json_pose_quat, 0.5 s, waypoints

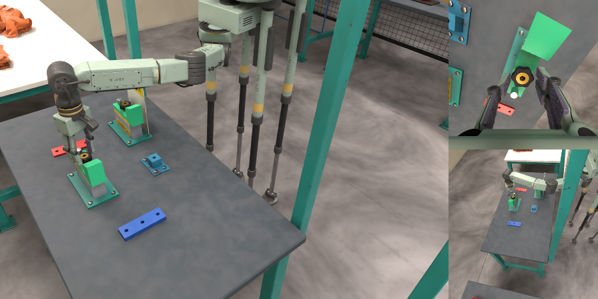R 870 61 940, 0 0 -100, 97 23 0, 48. Base. Camera 1211 902 1632, -59 -50 -63, -67 74 3
{"arm": {"position": [0.870, 0.061, 0.940], "rotation": [0.002, 0.622, 0.783, 0.000], "gripper": 0.048}, "base": [0.000, 0.000, 0.000]}

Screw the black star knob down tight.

{"arm": {"rotation": [0.004, 0.408, 0.913, 0.000], "gripper": 0.028}}
